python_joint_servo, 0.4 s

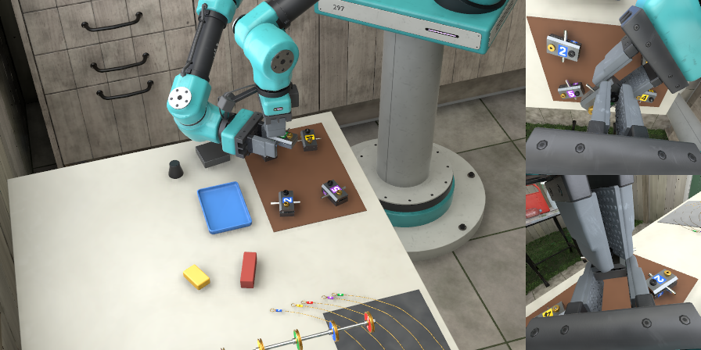R joints 2 76 44 71 82 61, 788 -18 862, -1 100 0, 100 1 0, 30. L joints -22 68 52 -20 68 -21, 788 -17 903, 0 -1 -100, -79 -62 1, 11. Camera 1988 660 2051, -63 -37 -68, -47 88 -5
right.servo_j([0.031, 1.334, 0.763, 1.242, 1.433, 1.069])
right.gripper.move(0.030)
left.servo_j([-0.385, 1.195, 0.912, -0.342, 1.190, -0.365])
left.gripper.move(0.011)

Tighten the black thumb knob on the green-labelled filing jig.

right.servo_j([0.030, 1.334, 0.763, 1.242, 1.434, 1.071])
right.gripper.move(0.000)
left.servo_j([-0.387, 1.197, 0.911, -0.349, 1.191, -1.219])
left.gripper.move(0.000)
